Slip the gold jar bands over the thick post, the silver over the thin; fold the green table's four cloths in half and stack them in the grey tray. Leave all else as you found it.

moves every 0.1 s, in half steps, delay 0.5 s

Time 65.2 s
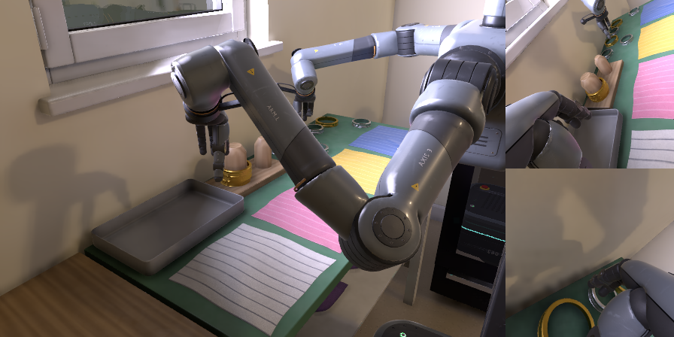C526 R535626600497600503522498597096t517487622i529606623m506607625r487540567e617554581 L477587436500600500505500400096t517513622i529394623m506393625r482393621e538586371

R500508500
R498516501
R498524501
R498526501
R500524500
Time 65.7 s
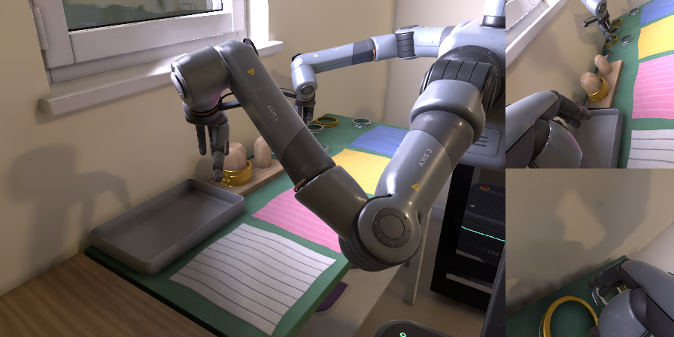C526 R535629601497600503522498597096t517487622i529606623m506607625r487540567e617556580 L477587436500600500505500400096t517513622i529394623m506393625r482393621e538586371

R500522500
R500518500
R500512500
hold
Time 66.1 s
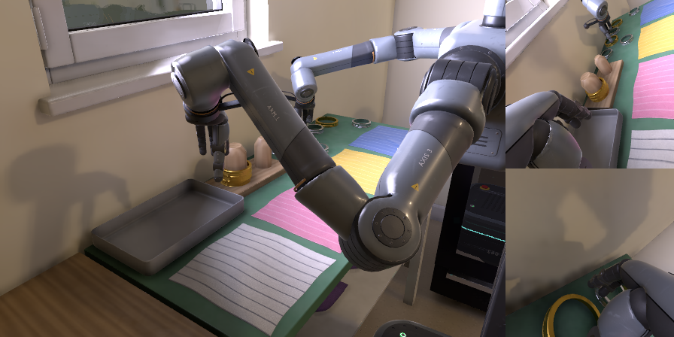C526 R535632601496600503522498598096t517487622i529606623m506607625r487540567e616557580 L477587436500600500505500400096t517513622i529394623m506393625r482393621e538586371

hold
hold
hold
Rt500503501i499493501m500497500
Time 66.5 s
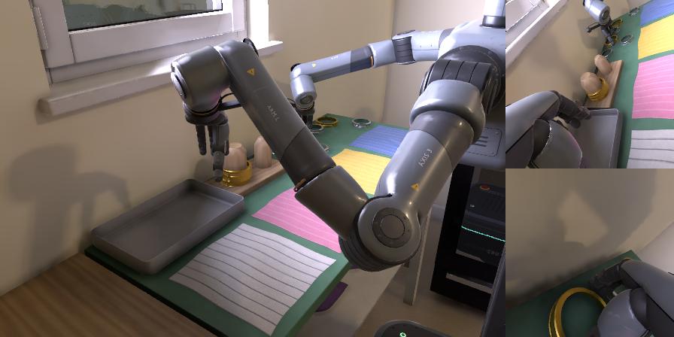C526 R535637601497600503522498598096t517487622i529606623m506607625r487540567e615559579 L477587436500600500505500400096t517513622i529394623m506393625r482393621e538586371

Rt500508502i499488501m500492500
R500500500t500512502i499486501m500488500
Rt500511501i499495500m500488500
Rt500502500i500499500m500501500r500500499
Rt500505501i500497501m500502500r500500498
Rt500509502i500494501m500500501r500500497
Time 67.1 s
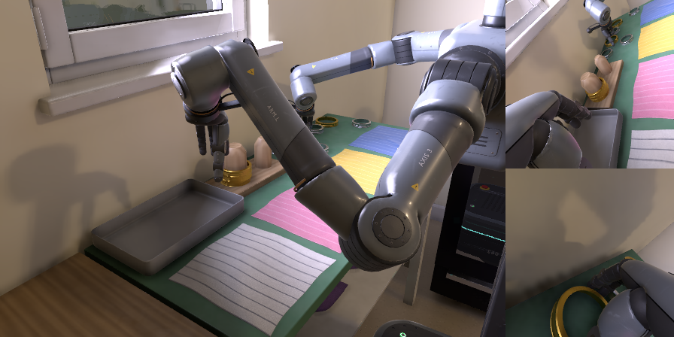C526 R535637601497600503522498598096t517489622i529601624m506605625r487540567e615560579 L477587436500600500505500400096t517513622i529394623m506393625r482393621e538586371

Rt500510502m500497500r500500497
Rt501510502i499492501m500496500r500500497
Ri499491501m500496500r500500497
Rt501510501r500500497
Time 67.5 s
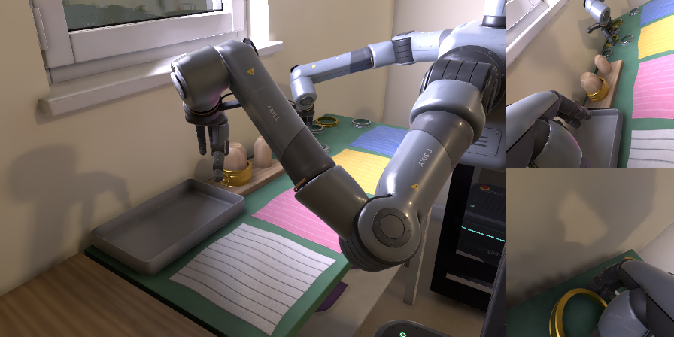C526 R535637601496600503522498597085t517495623i528596624m506598625r487540567e615560579 L477587436500600500505500400096t517513622i529394623m506393625r482393621e538586371

Rr500500497
hold
Rr500501497
hold
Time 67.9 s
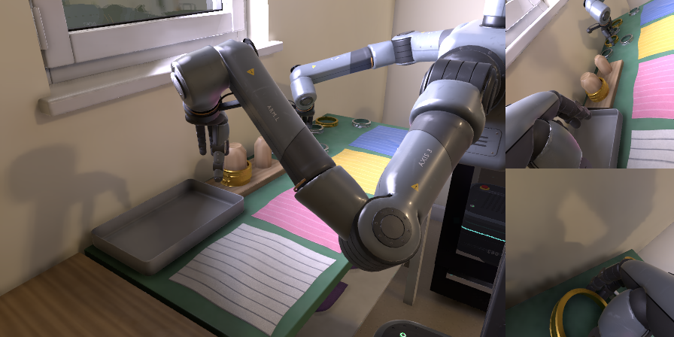C526 R535637601497600503522498598083t516496624i528595625m506597625r487540563e615560579 L477587436500600500505500400096t517513622i529394623m506393625r482393621e538586371

R500498500
R500484500r500501498
R500468500
R499450498
R498440492e510480505
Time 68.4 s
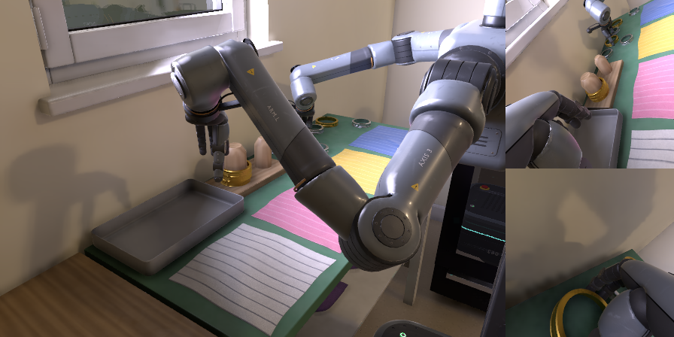C526 R535637601496600503522498598083t516496624i528595625m506597625r487540559e615560579 L477587436500600500505500400096t517513622i529394623m506393625r482393621e538586371

R493436474500494500500
R487438452500486500500
R481442437500480500500
R477448427499478498500
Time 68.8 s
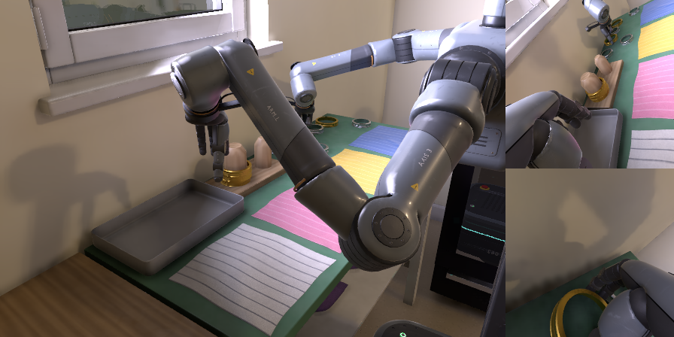C526 R535634601496600503522497597083t516496624i528595625m506597625r487542557e616558580 L477587436500600500505500400096t517513622i529394623m506393625r482393621e538586371

R476450426499478498500
R475452427500478500500
R472460426500476500500t502510502r500501500
R465468426499472498500
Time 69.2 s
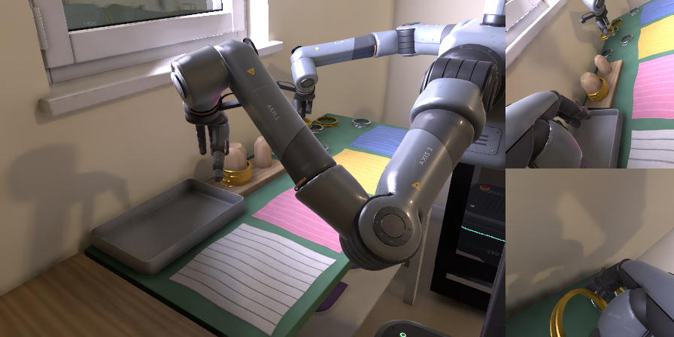C526 R533620596496600503517497599083t516496624i528595625m506597625r487542556e617553581 L478587436500600500505500400096t517513622i529394623m506393625r482393621e538586371

R459476427499470498500
R453482430498468501500
R451484429498466501500
R451486429500466500500
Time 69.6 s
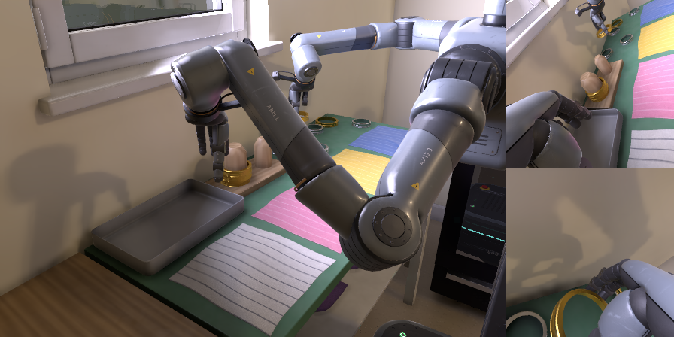C526 R528609579496600503500497600083t516496624i528595625m506597625r487542556e614548580 L477587436500600500505500400096t517513622i529394623m506393625r482393621e538586371

R450488428500468500500
R448490429498468501500e461504477
R445494428498470501500e457508472
R444496431500474500500e454510467
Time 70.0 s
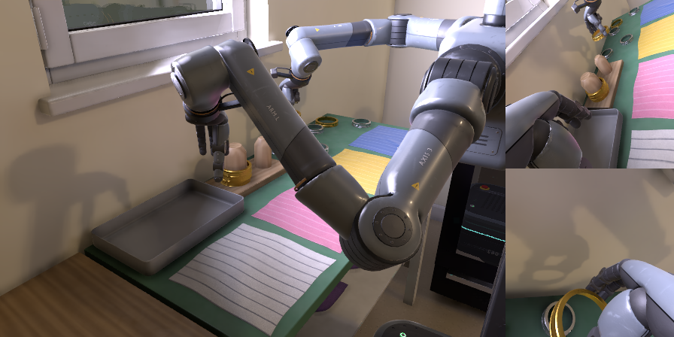C526 R519603563495600502477497597083t517496624i528595625m506596625r486543556e607546577 L477587436500600500505500400096t517513622i529394623m506393625r482393621e538586371

R442496427501474502500e452502463
R442500427499474503500e455502460
R442500427498474501500e453502453
R444500431498476501500e459504455
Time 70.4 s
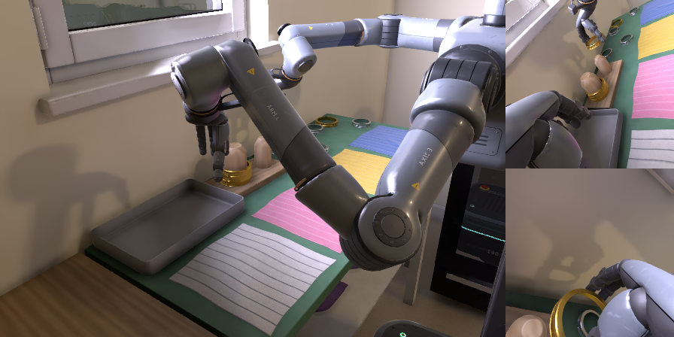C526 R508600547496600500453498588083t517496624i528595625m506596625r486543556e598546572 L477587436500600500505500400096t517513622i529394623m506393625r482393621e538586371

R452506440501482502500
R460512452499490503500
R469518465
R479516477500498500500
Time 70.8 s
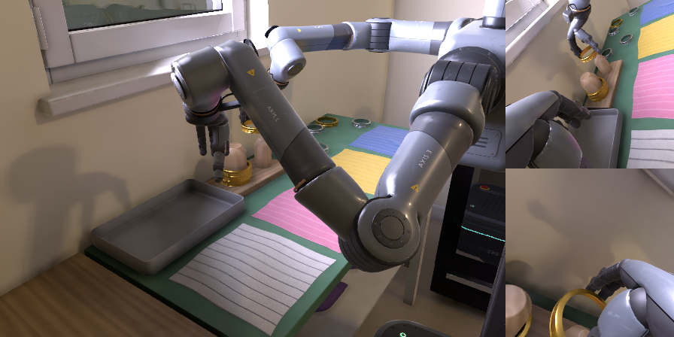C526 R495600531496600499436498577083t517496624i528595625m506596625r486543556e587547563 L477587436500600500505500400096t517513622i529394623m506393625r482393621e538586371

R491508489t500510501
hold
R501500502499500503500
R501500502
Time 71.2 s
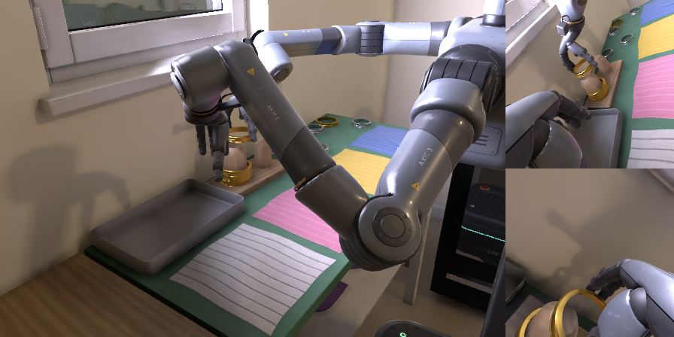C526 R484601517496600499426498567083t517496624i528595625m506596625r486543556e578548553 L477587436500600500505500400096t517513622i529394623m506393625r482393621e538586371

hold
hold
R500504500
R499508503
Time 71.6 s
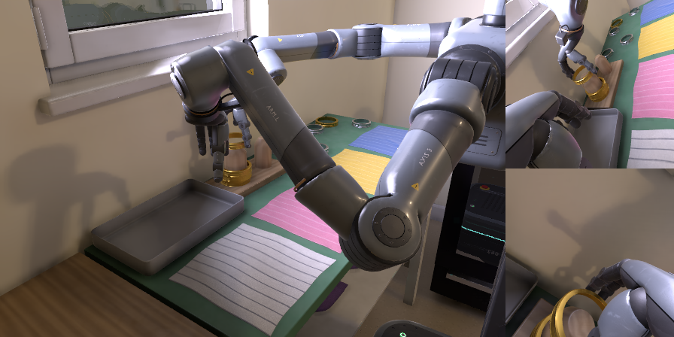C526 R481603514496600499425498567083t517496624i528595625m506596625r486543556e576549549 L477587436500600500505500400096t517513622i529394623m506393625r482393621e538586371

R499510503
R498512501
R500512500
R500510500
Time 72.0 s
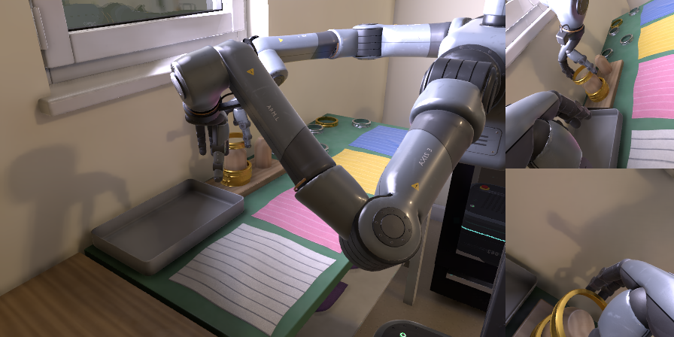C526 R481604514495600498425497567083t517496624i528595625m506596625r486543556e576549550 L477587436500600500505500400096t517513622i529394623m506393625r482393621e538586371

R500510500
R500510500
R500512500
R500512500
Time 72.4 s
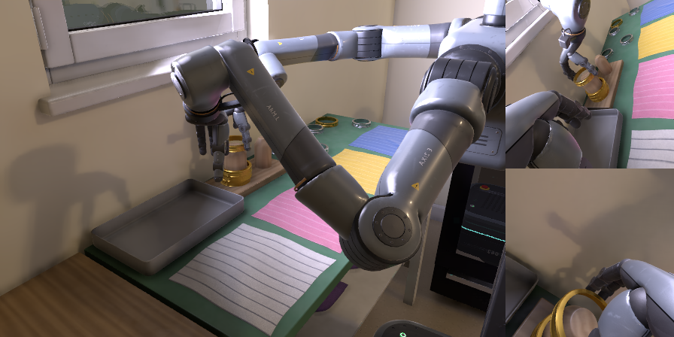C526 R481606514495600498426498567083t517496624i528595625m506596625r486543556e576550549 L477587436500600500505500400096t517513622i529394623m506393625r482393621e538586371

R502510499
R502510499
R500510500
R500510500
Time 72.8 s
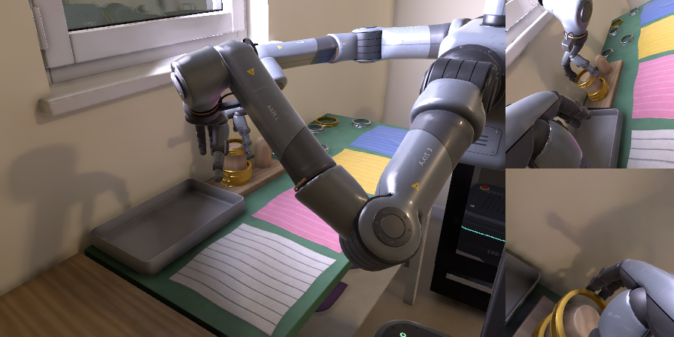C526 R481608514495600498426498567083t517496624i528595625m506596625r486543556e576551549 L477587436500600500505500400096t517513622i529394623m506393625r482393621e538586371

R500512500
R501512502
R501510502
R500510500
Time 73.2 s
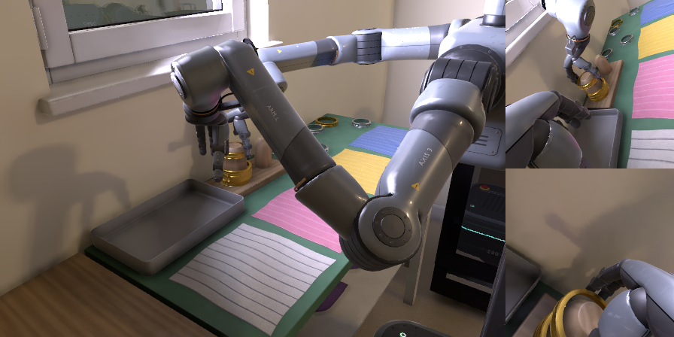C526 R481611514495600498425497567083t517496624i528595625m506596625r486543556e576552549 L477587436500600500505500400096t517513622i529394623m506393625r482393621e538586371

R502512499
R502510499
R500510500
R501510502
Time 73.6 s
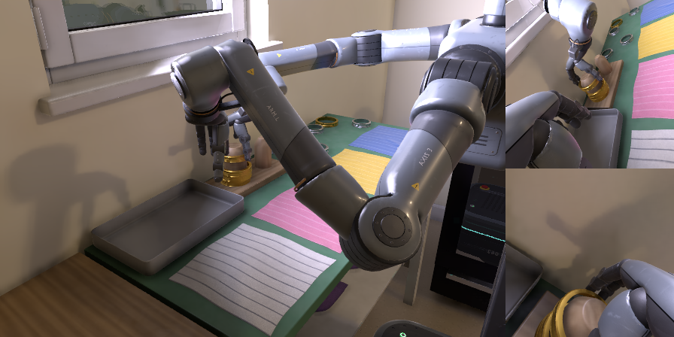C526 R481614515495600498426498567083t517496624i528595625m506596625r486543556e576553549 L477587436500600500505500400096t517513622i529394623m506393625r482393621e538586371

R501506502
R500502500
hold
hold
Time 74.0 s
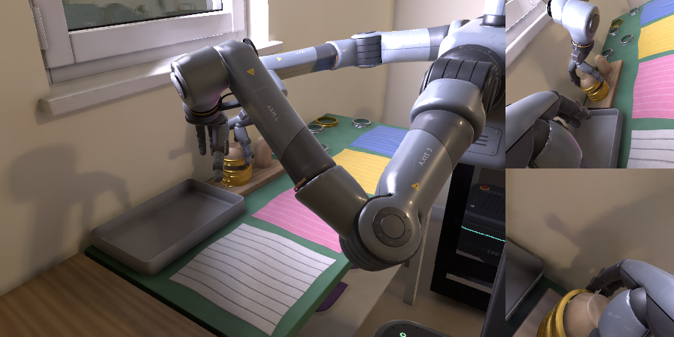C526 R481616514495600498426498567083t517496624i528595625m506596625r486543556e576554548 L477587436500600500505500400096t517513622i529394623m506393625r482393621e538586371

hold
Rt501505501i500496500m500499500
Rt499500500i500499500m500499500
Rt500499500i500501500m500501500
Rt500499500i500502500m500502500
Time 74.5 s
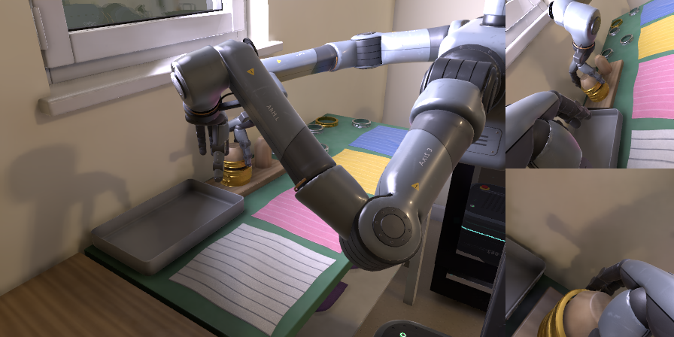C526 R481617514495600498426497567083t517496624i528595625m506596625r486543556e576555548 L477587436500600500505500400096t517513622i529394623m506393625r482393621e538586371

Rt500498500i500502500m500503500
Rt500498500i500503500m500503500
Rt500493499i501509499m500508500r500499504
Rr500497506
Rr500497507
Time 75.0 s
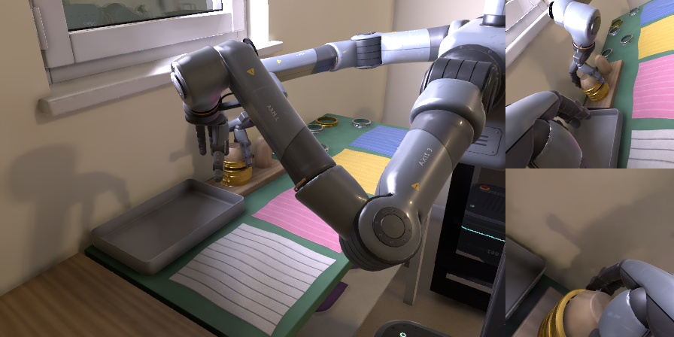C526 R481617514495600498426498567086t516494623i528596624m506597625r486543556e576555548 L477587436500600500505500400096t517513622i529394623m506393625r482393621e538586371

Rr500499505
Rr500500504
Rm500501500r500500503
Rr500500502
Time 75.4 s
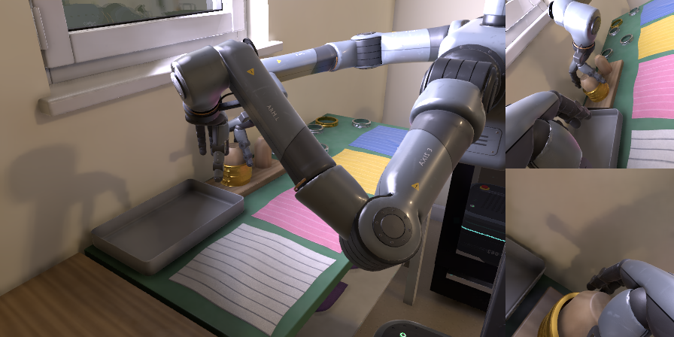C526 R481617514495600498426498567096t516489622i529604624m506603625r487542558e576555548 L477587436500600500505500400096t517513622i529394623m506393625r482393621e538586371

hold
hold
R500484500
R500468500
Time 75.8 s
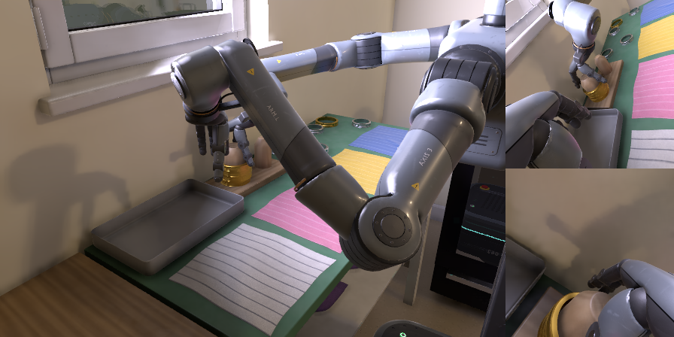C526 R481617514495600498426498567096t516487621i529606623m506606625r487540565e576555548 L477587436500600500505500400096t517513622i529394623m506393625r482393621e538586371

R500450500e501484506
R502440503500502500500
R511438514500506500500
R523446526500510500500
R539470546499518498500
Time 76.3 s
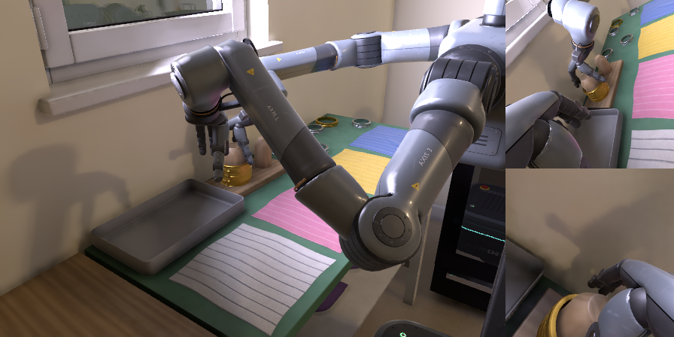C526 R481615514495600498426498567096t516487621i529606623m506607625r487540566e576555548 L477587436500600500505500400096t517513622i529394623m506393625r482393621e538586371

R552492564499526498500
R559504572500530500500
R560508573502530499500e540504544
R561506575501530497500e546508545
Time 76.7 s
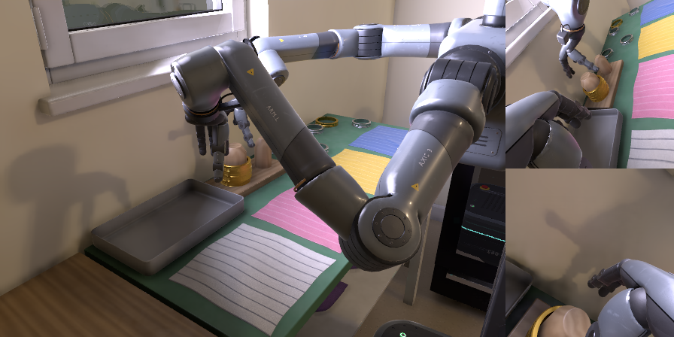C526 R482602517495600499428497569096t516487621i529606623m506607625r487540566e576550551 L477587436500600500505500400096t517513622i529394623m506393625r482393621e538586371

R561506575499532498500e546502542
R561508575500532500500e546498538
R561508575502530499500e546500533
R558508577501526497500
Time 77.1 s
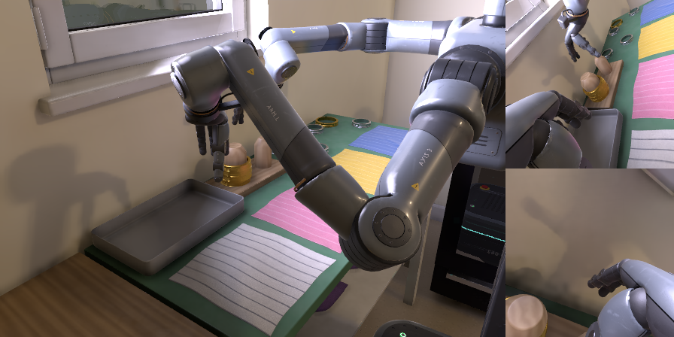C526 R494600530494600499442497582096t516487621i529606623m506607625r487540566e584547560 L477587436500600500505500400096t517513622i529394623m506393625r482393621e538586371

R555508577499522498500
R554508579499518498500
R554510579502518499500
R553510580502518499500
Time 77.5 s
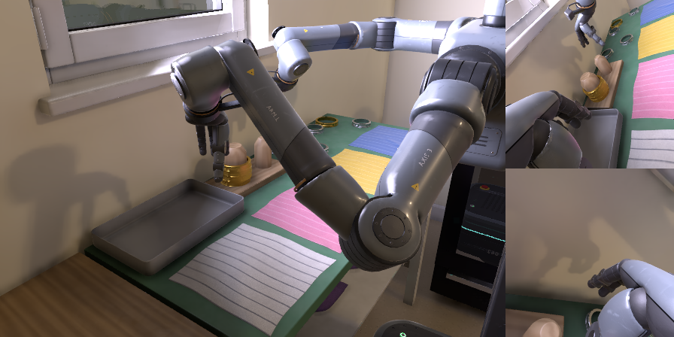C526 R507602547494600501463497593096t516487621i529606623m506607625r487540566e594547570 L477587436500600500505500400096t517513622i529394623m506393625r482393621e538586371

R552510579499518498500
R552508579499518498500
R553508578500516500500
R553508578500516500500
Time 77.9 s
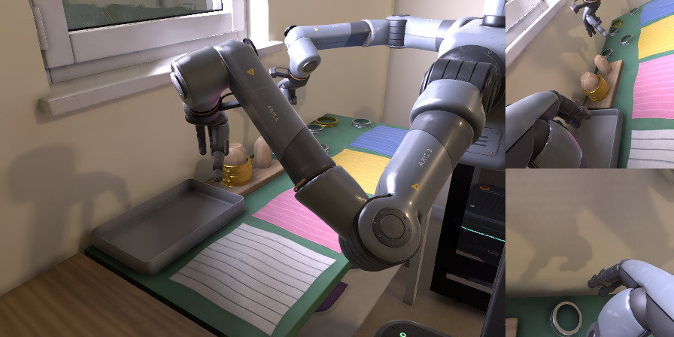C526 R520603564495600501479498598096t516487621i529606623m506607625r487540566e606547577 L477587436500600500505500400096t517513622i529394623m506393625r482393621e538586371

R552508579502518499500
R551510581502518499500
R551512581500518500500
R550516580500514500500
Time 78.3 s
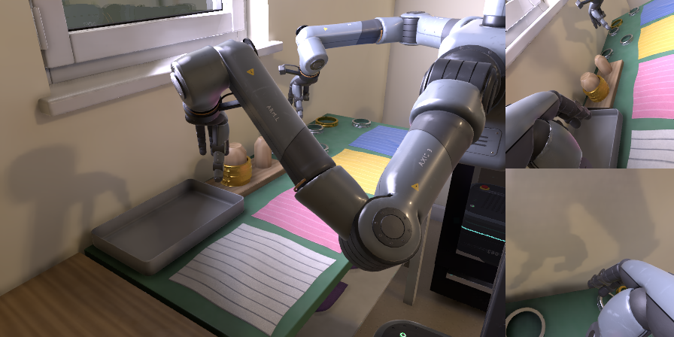C526 R531605582495600502492498600096t516487621i529606623m506607625r487540566e619546582 L477587436500600500505500400096t517513622i529394623m506393625r482393621e538586371

R547522579500508500500
R544526581500506500500
R544526581500506500500
R543528579500508500500
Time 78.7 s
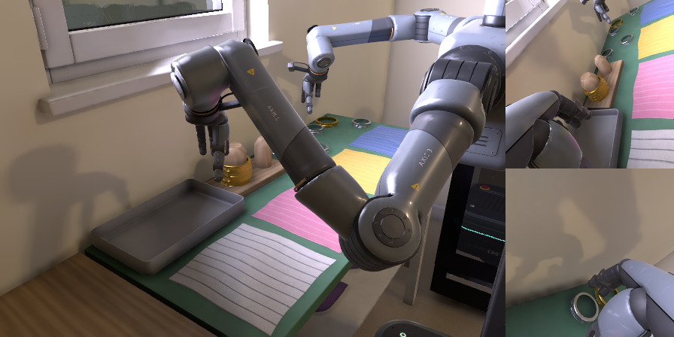C526 R543608600496600503505498600096t516487621i529606623m506607625r487540566e630544584 L477587436500600500505500400096t517513622i529394623m506393625r482393621e538586371

R543528579502508499500
R543528579503506501500
R539528572501506502500
R528534555
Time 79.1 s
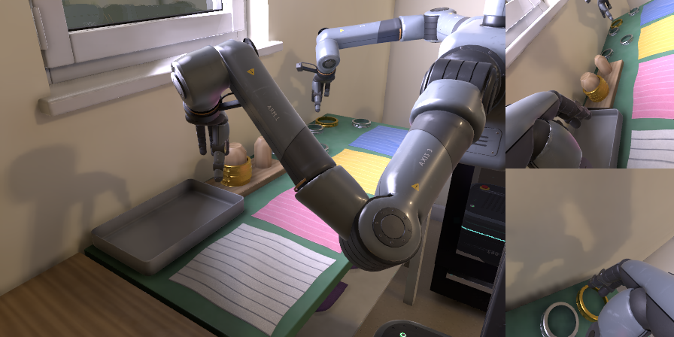C526 R553613617496600502512498599096t516487621i529606623m506607625r487540566e638544584 L478586436500600500505500400096t517513622i529394623m506393625r482393621e538586371

R516542535
R509540518
R503530510
R500514504
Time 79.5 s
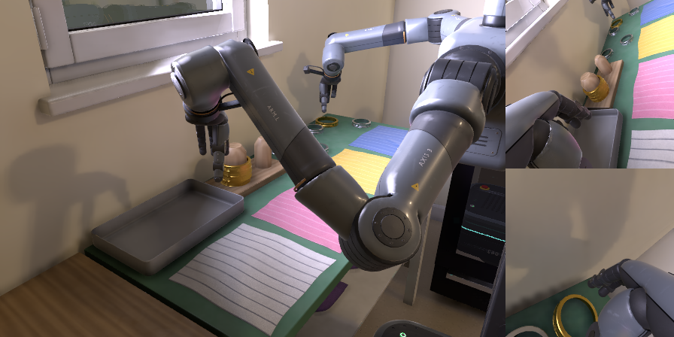C526 R563619635496600503517498598096t516487621i529606623m506607625r487540566e642546584 L477587436500600500505500400096t517513622i529394623m506393625r482393621e538586371

hold
hold
R502508499
R500518500
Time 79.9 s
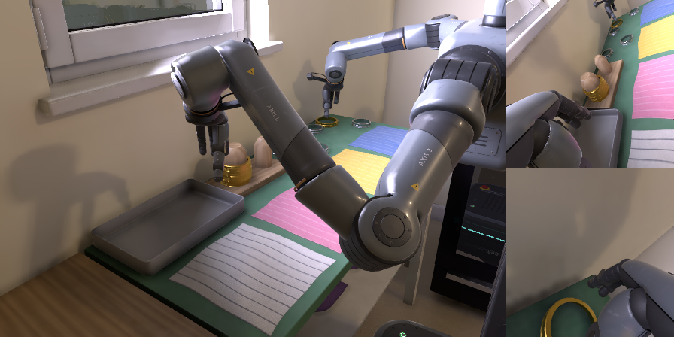C526 R566627642496600503519498598096t516487621i529606623m506607625r487540566e642549584 L477587436500600500505500400096t517513622i529394623m506393625r482393621e538586371

R501524502
R501526502
R501524502
R501522502
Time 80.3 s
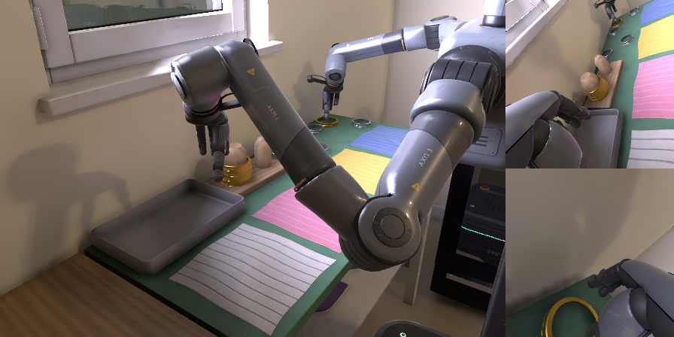C526 R566629643496600503519498598096t516487621i529606623m506607625r487540566e641550584 L477587436500600500505500400096t517513622i529394623m506393625r482393621e538586371

R501516502
R501512502
hold
hold
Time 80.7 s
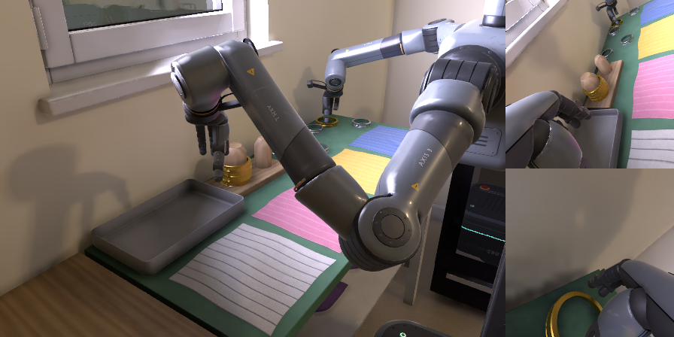C526 R566634643496600503519498598096t516487621i529606623m506607625r487540566e640552584 L477587436500600500505500400096t517513622i529394623m506393625r482393621e538586371

hold
Rt500509502i499495501m500494499
Rt500515502i499489501m500489499
Rt500514502i499488501m500489500
